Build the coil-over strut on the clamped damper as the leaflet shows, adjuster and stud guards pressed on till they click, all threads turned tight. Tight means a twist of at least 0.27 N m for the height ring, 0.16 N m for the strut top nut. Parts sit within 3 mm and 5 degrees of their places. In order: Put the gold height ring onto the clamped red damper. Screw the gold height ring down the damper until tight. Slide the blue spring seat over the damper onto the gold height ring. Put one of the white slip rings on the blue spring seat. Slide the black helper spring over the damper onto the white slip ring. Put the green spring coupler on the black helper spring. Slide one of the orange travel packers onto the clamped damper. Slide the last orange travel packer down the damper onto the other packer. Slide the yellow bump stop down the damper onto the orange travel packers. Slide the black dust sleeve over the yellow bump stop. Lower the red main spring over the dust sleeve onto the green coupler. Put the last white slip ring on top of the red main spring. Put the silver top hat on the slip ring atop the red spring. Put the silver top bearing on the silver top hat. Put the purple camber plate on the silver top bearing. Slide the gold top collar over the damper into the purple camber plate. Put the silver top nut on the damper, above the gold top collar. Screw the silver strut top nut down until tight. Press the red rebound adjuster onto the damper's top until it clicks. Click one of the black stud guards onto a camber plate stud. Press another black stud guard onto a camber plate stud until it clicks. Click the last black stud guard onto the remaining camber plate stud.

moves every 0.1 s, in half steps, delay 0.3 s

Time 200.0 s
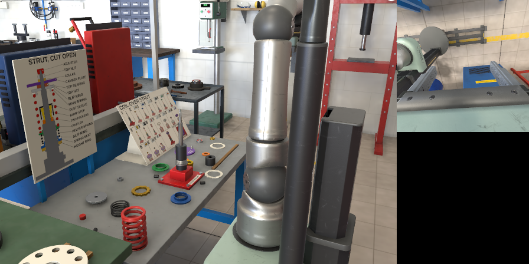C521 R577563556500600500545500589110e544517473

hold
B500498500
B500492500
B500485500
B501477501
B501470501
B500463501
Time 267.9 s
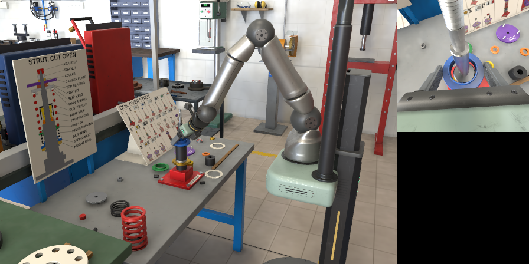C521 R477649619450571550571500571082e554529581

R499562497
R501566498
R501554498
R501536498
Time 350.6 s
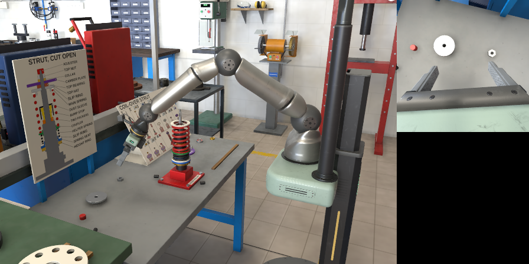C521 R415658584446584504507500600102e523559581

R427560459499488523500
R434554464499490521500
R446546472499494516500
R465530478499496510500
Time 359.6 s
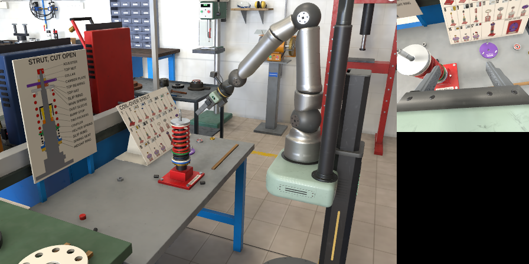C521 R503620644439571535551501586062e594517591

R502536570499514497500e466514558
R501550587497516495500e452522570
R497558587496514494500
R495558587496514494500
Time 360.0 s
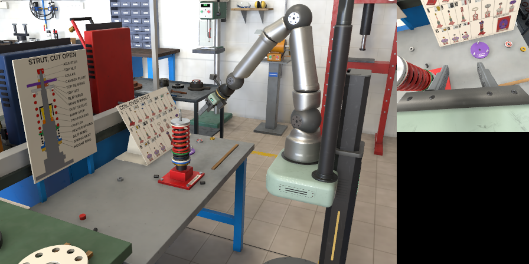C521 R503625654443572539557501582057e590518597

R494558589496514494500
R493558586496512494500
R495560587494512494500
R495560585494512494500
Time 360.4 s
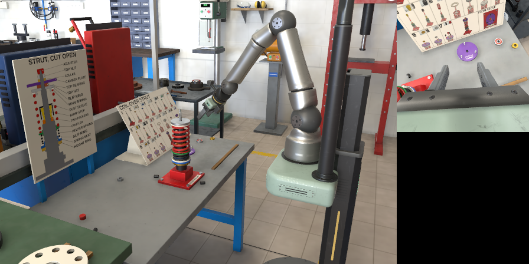C521 R502639676451576544567501574057e576526617

R495560585494510492500
R495558585492510491500
R493558584492510493500
R493558584492508493500
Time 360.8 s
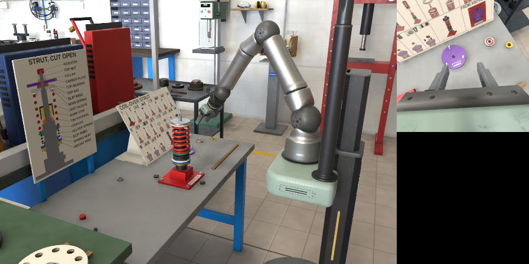C521 R501651693458580544573501568057e567534627

R495560585492508493500
R493560584490508492500
R494558582490508492500
R495554578490508492500
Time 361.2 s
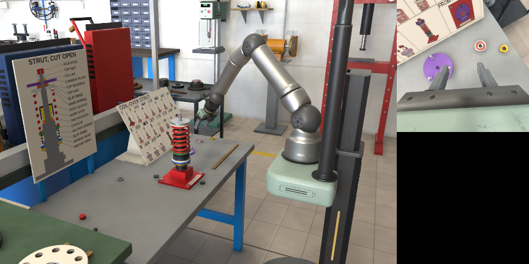C521 R500664712467585541578500563057e556548638

R496544564492506493500
R497534547493504496500
R498518525
hold
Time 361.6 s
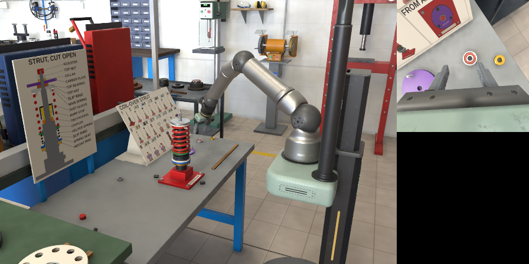C521 R498677731474590536582500558057e547568648

hold
hold
R499526504
R500550506
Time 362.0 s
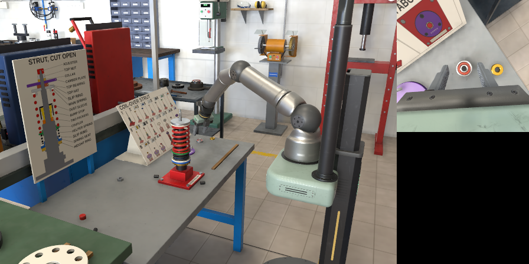C521 R498682737477591533583500557057e546576652

R501552504
R500534500
R498520499
R500512500
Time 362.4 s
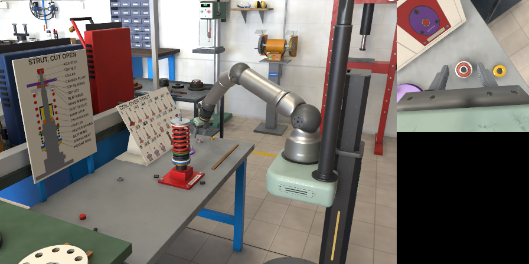C521 R498688738477591533583500556057e545581653

hold
hold
R500500500501500498460
R500500500501500498460
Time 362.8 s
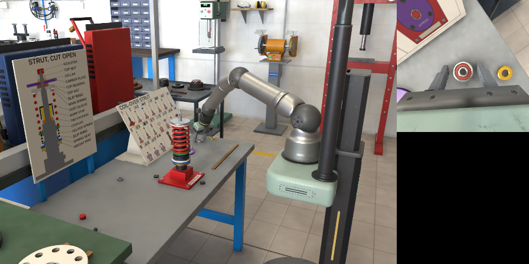C521 R498693738477591533583500556057e545584655

R498500499500500500460
hold
R500496500
R501474498
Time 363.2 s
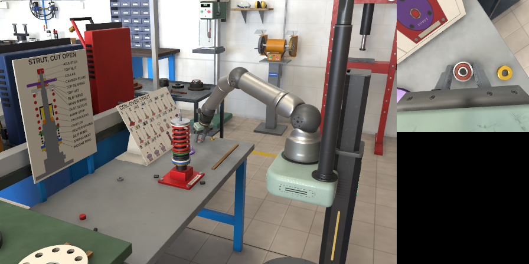C521 R498693738477591534583500556041e545585654

R499450491
R495432471
R490424448
R487426430500498500500
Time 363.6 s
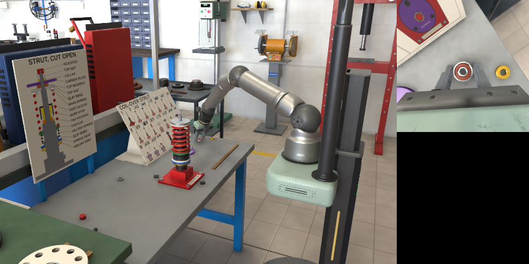C521 R498689737477591534583500556041e545583654

R486430422500496500500
R487434418498496499500
R485434417498496499500
R483436417501494498500
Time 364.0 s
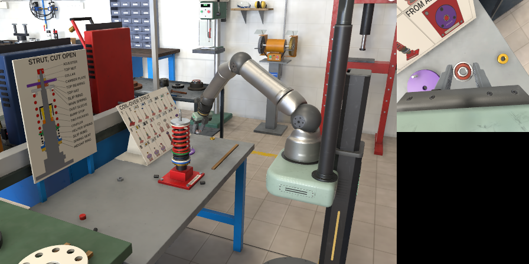C521 R495671723476591534582500558041e545562641

R484436415501494498500
R486434415498496499500e506444424
R485434417498494499500
R483436417500492500500
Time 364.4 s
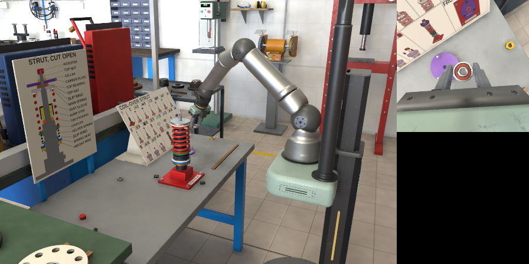C521 R492659706475591533580500561041e546550630

R484436415500494500500
R484436415498494499500
R483436417499492497500
R485436417501492498500
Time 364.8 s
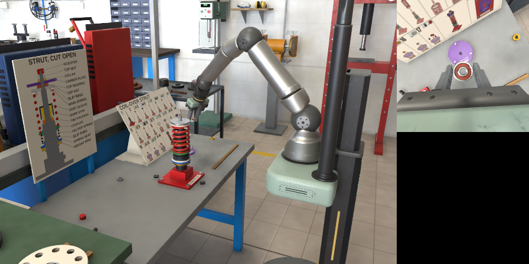C521 R489644688473591532577500564041e549538614

R483434417500492500500
R483434417500490500500
R483436417500490500500
R484436415500490500500
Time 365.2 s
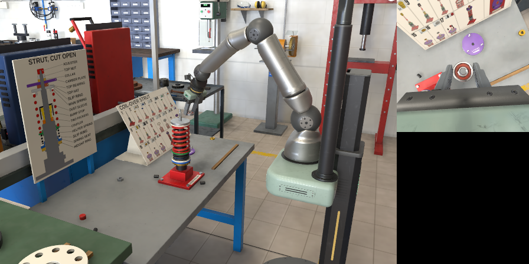C521 R486629668472591530573500569041e556529599

R484436415498488499500
R484440415498488499500
R483448412500488500500
R482462406500488500500
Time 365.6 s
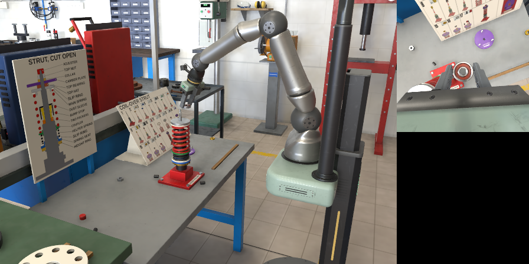C521 R482615649470591527567500574041e567523589

R482478408500488500500
R485494424500492500500
R489504444
R495504471
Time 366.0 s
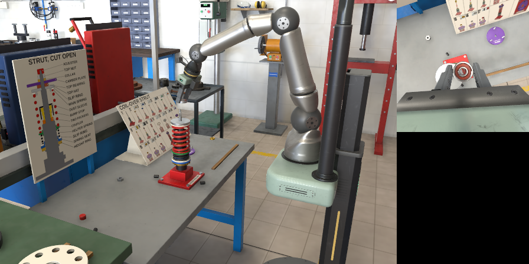C521 R478604627467591524559500581041e577519583

R499502491
hold
hold
R498518499
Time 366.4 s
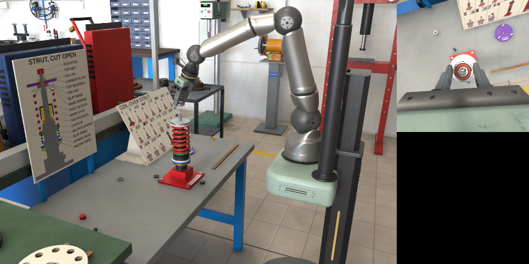C521 R477605619467591524558500582041e578519582

R498534499
R498532499
R502524501498500499500
R502524501
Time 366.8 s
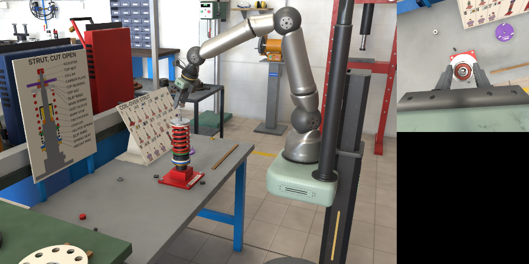C521 R476608619467591524558500582041e577519582

R500526500
R500534500
R500540500
R500536500
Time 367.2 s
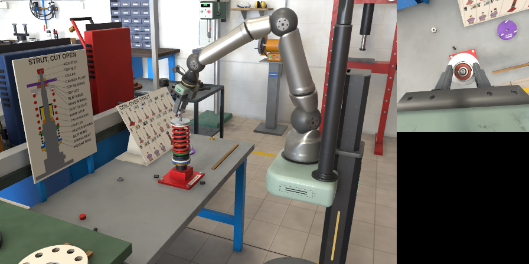C521 R477614619467592523558500581041e574520581

R500524500
R500512500
hold
hold
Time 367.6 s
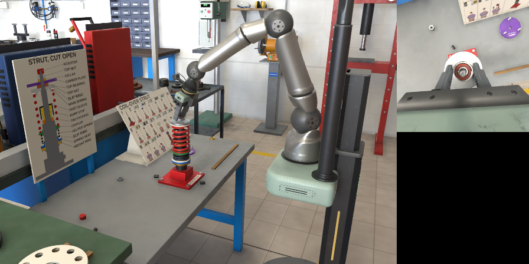C521 R477622619467592523558500581041e570522581

R500502500500500500513
hold
hold
hold
R500484500
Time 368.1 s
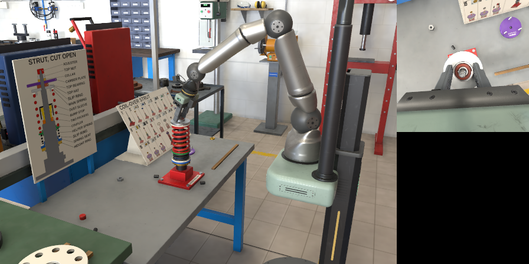C521 R476623619467591523558500581054e569522581

R500454500
R502432513499500497500
R504426539497498495500
R504456564496500492500
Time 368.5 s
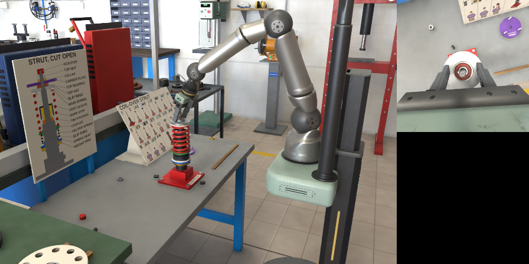C521 R476621619467592523558500581054e570522581

R507508580494502492500
R506550584492500491500e444522522
R507570582492498491500e436528527
R507576576495498490500e439532539
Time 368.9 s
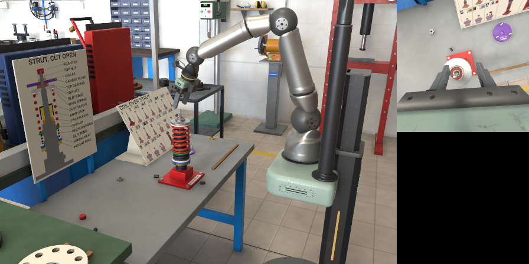C521 R477608627470593521558500582054e573520584

R507578574495498490500e441534546
R508580572494496492540e443538551
R507582570494496492540e446544554
R507582568494496492534e447548558
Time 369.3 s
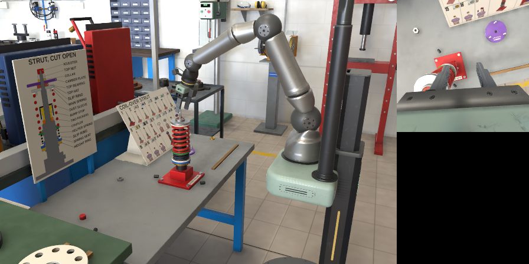C521 R479622645477596516557500582054e560526591

R507582568494496492500e451552560
R509582568494494492500
R507582568493494489500
R507582570495494490500
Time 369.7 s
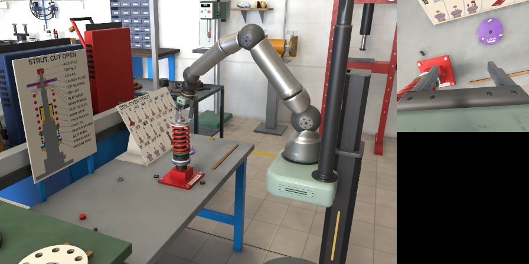C521 R480640661484598511555500584100e548536603

R507582570494494492500
R507580568494494492500
R508580566494494492500
R506572559496494492500
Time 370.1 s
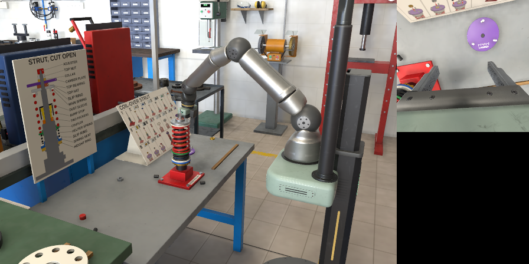C521 R482658676491599505551500586100e538550617

R505558550498494493500
R504538533499496496500
R502516513
hold
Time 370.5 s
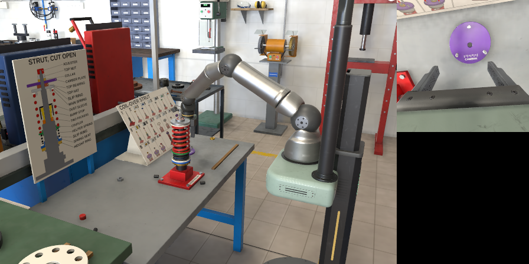C521 R483676691498600500546500589100e533568632

R500500500
hold
hold
R500524500
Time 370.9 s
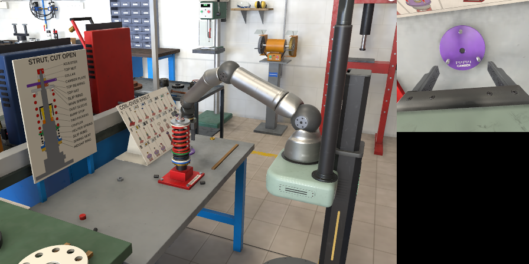C521 R484681695500600500545500589100e532574635

R499548502
R499550502
R500536500
R498520499
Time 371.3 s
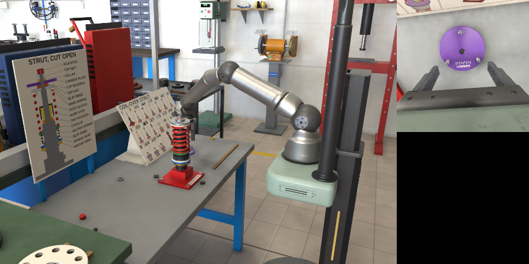C521 R484683695500600500545500589100e531576636

R498510499
R500504500
hold
hold
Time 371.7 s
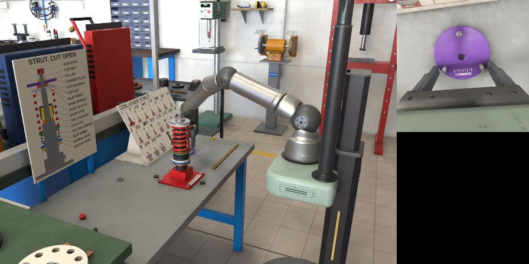C521 R483691695500600500545500589100e530581637

R500498500500500500460
R500498500500500500460
R500500500500500500460
R500500500500500500490
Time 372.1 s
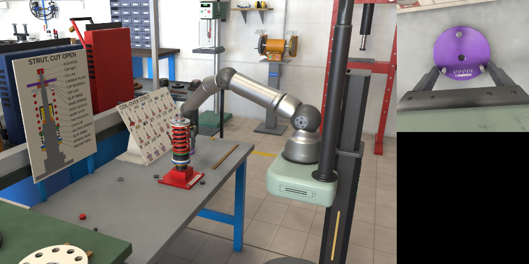C521 R483692695500600500545500589099e530582637

R501486498500500500490
R499462497500500500490
R499434489500502500500
R501416473
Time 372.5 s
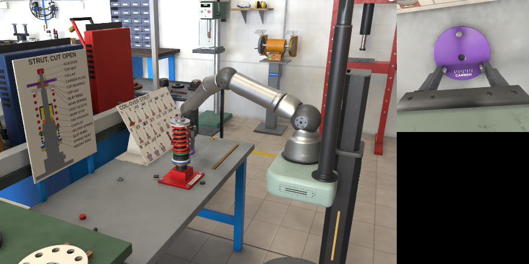C521 R484692695500600500545500589083e530581637

R499406458500504500500e509424453
R498404447e510424444
R500408443500502500500
R500408443500502500500
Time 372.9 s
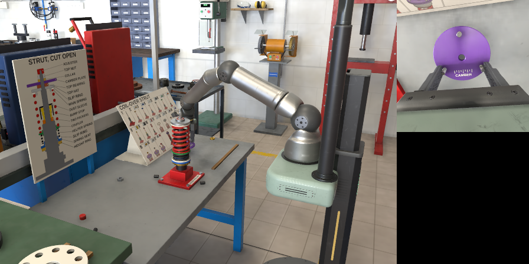C521 R484679692500600500546500589083e532572633

R498408441
R499408439
R500408441500502500500
R498408441
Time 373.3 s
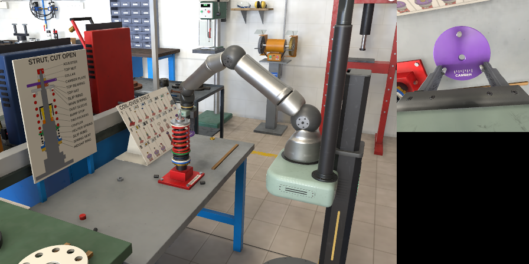C521 R483658680500600500548500588083e536555621

R498410441
R498410441
R498408441
R498408441
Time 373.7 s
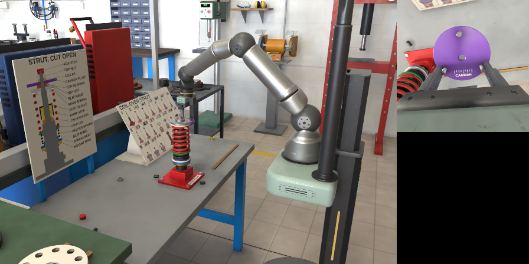C521 R483638667500600500549500587083e543542610

R498410441
R499412439498498499500
R498422428498496499500
R498436415500494500500
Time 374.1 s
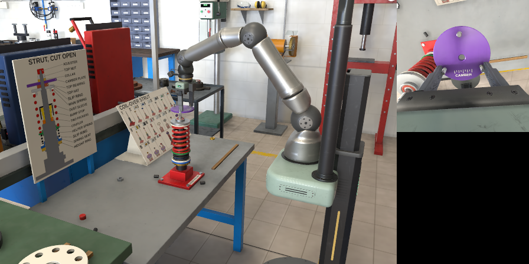C521 R483616651500600500549500587083e554531599

R497456406500492500500
R498478403500492500500
R499494413
R500500430
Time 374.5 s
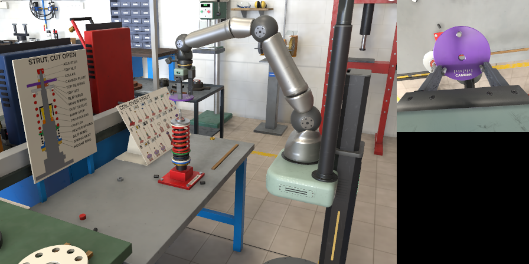C521 R483601637500600500546500589083e561526593

R500502456
R500502481
hold
hold
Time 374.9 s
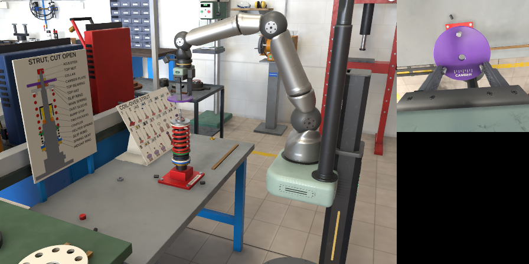C521 R483599617500600500543500590083e567523587

hold
hold
R500520500
R500542500
R497546501
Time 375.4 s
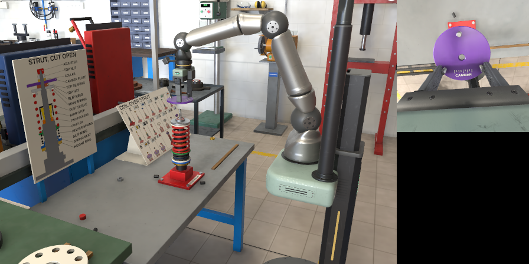C521 R483599616500600500543500590083e567523587

R500538500e485506493
R500530500
R500524500
R500528500
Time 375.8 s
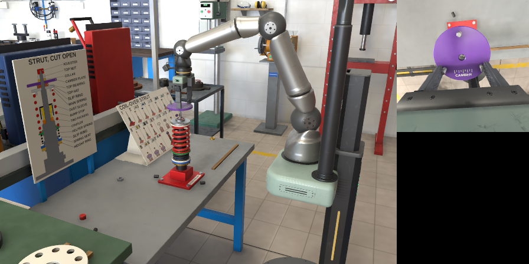C521 R483607616500600500543500590083e565524587

R500534500
R500530500
R502524501
R500512500
